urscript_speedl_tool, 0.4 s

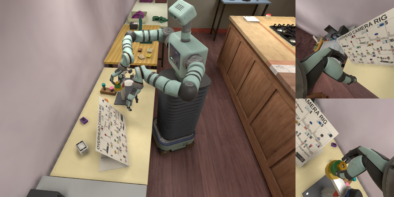R -229 724 903, 0 100 0, -97 0 -24, 35, tips 13 16 104, 18 63 105, 3 63 105. L -94 693 648, 7 100 -3, 56 -1 83, 59, tips 13 -3 105, 18 -75 105, 3 -75 106. Base. Camera 1762, -1 70 71, 100 1 0

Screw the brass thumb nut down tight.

speedl(in_tool([-0.004, -0.004, 0.002, -0.01, 0.00, -1.94]), a=5) # right
rq_move(145) # right
set_thumb([0.000, 0.000, 0.000]) # right
set_index([0.000, 0.000, 0.000]) # right
set_middle([0.000, 0.000, 0.000]) # right
speedl(in_tool([0.002, 0.001, -0.001, 0.00, 0.00, 0.00]), a=5) # left
rq_move(67) # left
set_thumb([0.000, 0.000, 0.000]) # left
set_index([0.000, 0.000, 0.000]) # left
set_middle([0.000, 0.000, 0.000]) # left
set_base([0.000, 0.000, 0.000])
